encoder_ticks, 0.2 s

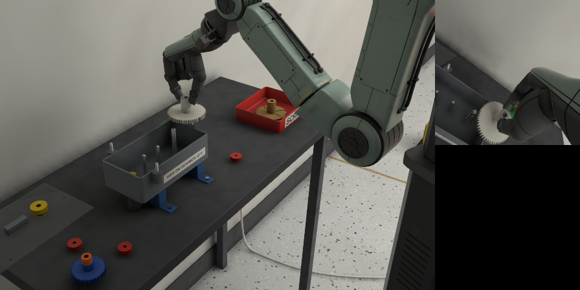R joints -19 -1 128 2 -90 -3, 496 172 990, 0 -1 -100, 92 39 0, 7, tips 19 38 148, 21 74 150, 8 53 76, -13 51 68. Torso joints 735. Camera -471 643 1528, 74 -42 -53, -50 -87 0
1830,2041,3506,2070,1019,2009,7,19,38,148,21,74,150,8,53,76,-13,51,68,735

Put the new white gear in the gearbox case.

1766,2036,3506,2041,1025,2060,0,20,50,145,23,64,147,8,53,76,-13,50,68,735
